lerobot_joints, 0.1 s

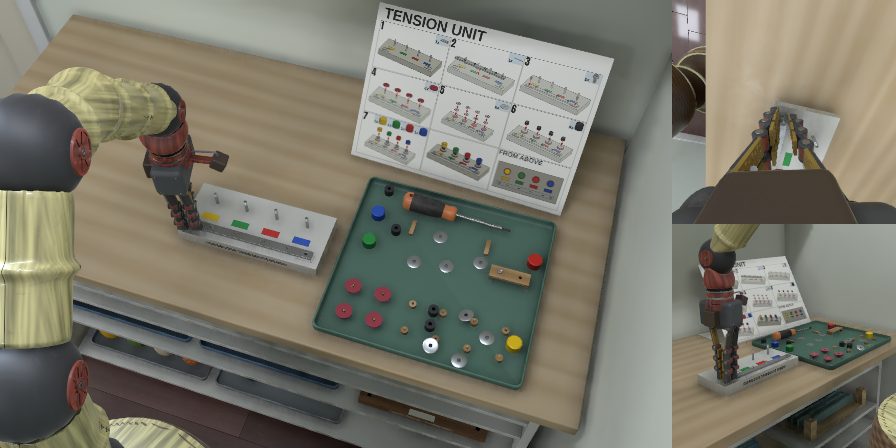R joints -33 11 32 94 1 43 -90, 480 296 54, -1 0 -100, 84 54 -1, 15. Torso joints 141. Camera 35 -401 1153, 44 35 -83, 60 -80 -3
{"j1.pos": -33.1, "j2.pos": 10.6, "j3.pos": 32.1, "j4.pos": 94.4, "j5.pos": 0.6, "j6.pos": 43.0, "j7.pos": -90.3, "grip.pos": 11, "t1.pos": 141.0}

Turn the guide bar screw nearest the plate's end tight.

{"j1.pos": -33.1, "j2.pos": 10.0, "j3.pos": 32.4, "j4.pos": 94.9, "j5.pos": 0.4, "j6.pos": 42.5, "j7.pos": -117.1, "grip.pos": 11, "t1.pos": 141.0}
